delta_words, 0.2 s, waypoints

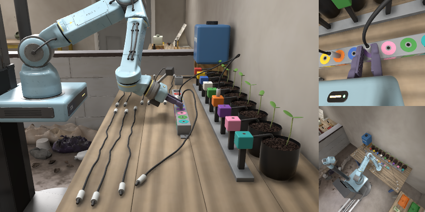R 66 299 936, 88 47 -1, -1 0 -100, 17. Base. Camera 359, 0 31 95, 100 1 0

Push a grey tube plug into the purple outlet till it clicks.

R left 11 up 9 near 1 tipaway 0 open 3 B500500500
